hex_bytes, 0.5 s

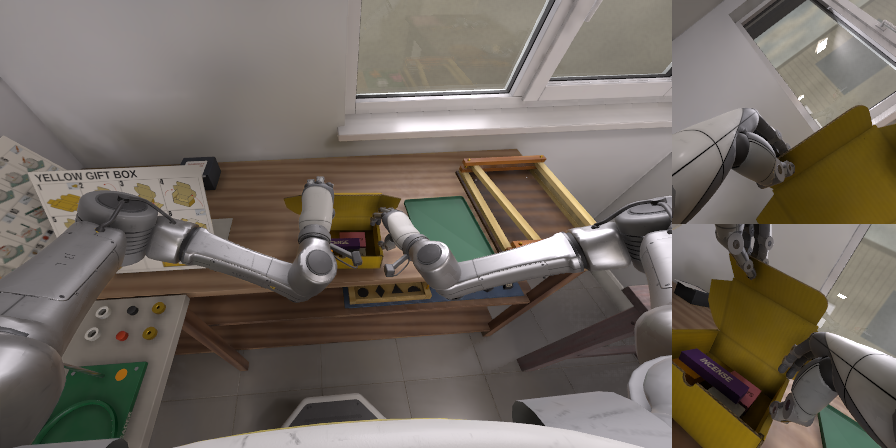R 120 603 454, -24 88 42, -19 -46 87, 45, tips 14 22 134, 25 83 136, 6 83 136, -11 84 131. L -27 468 473, 0 58 82, 0 82 -58, 0, tips 17 -43 133, 25 -56 135, 6 -57 135, -12 -57 132. Base. Camera 703, 0 78 63, 100 0 0

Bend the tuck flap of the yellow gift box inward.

8028038048008008006E17F87D2800800800800800800800800800800805842970B0B7FD814FFF7F780180C7FC8127FB8008008007FE7F4806800800800
